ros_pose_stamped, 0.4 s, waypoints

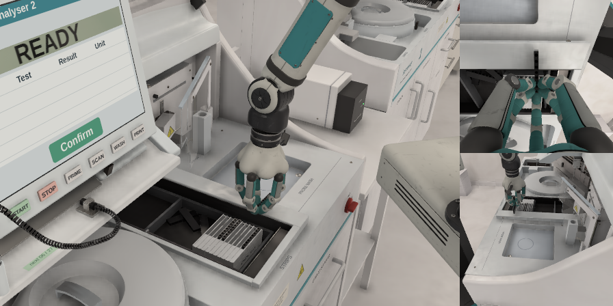R 333 367 92, -6 6 -100, -99 15 7, 8, tips 0 -14 145, 14 -4 146, 6 7 146, -6 9 145, -8 -3 146. Camera -553 695 792, 82 -24 -52, -26 -96 4
pose: {position: {x: 0.3334, y: 0.3669, z: 0.0922}, orientation: {x: 0.651, y: -0.758, z: -0.040, w: 0.004}}
gripper: {position: 0.0075}
thumb: {thumb_x: 0.0000, thumb_y: -0.0145, thumb_z: 0.1455}
index: {index_x: 0.0144, index_y: -0.0038, index_z: 0.1456}
middle: {middle_x: 0.0064, middle_y: 0.0073, middle_z: 0.1462}
ring: {ring_x: -0.0064, ring_y: 0.0091, ring_z: 0.1454}
little: {little_x: -0.0080, little_y: -0.0029, little_z: 0.1464}

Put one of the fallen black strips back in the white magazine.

pose: {position: {x: 0.2854, y: 0.4144, z: 0.0893}, orientation: {x: 0.645, y: -0.763, z: -0.044, w: 0.000}}
gripper: {position: 0.0000}
thumb: {thumb_x: 0.0000, thumb_y: -0.0103, thumb_z: 0.1433}
index: {index_x: 0.0064, index_y: -0.0078, index_z: 0.1426}
middle: {middle_x: -0.0026, middle_y: 0.0013, middle_z: 0.1402}
ring: {ring_x: -0.0024, ring_y: 0.0031, ring_z: 0.1414}
little: {little_x: 0.0028, little_y: 0.0053, little_z: 0.1386}
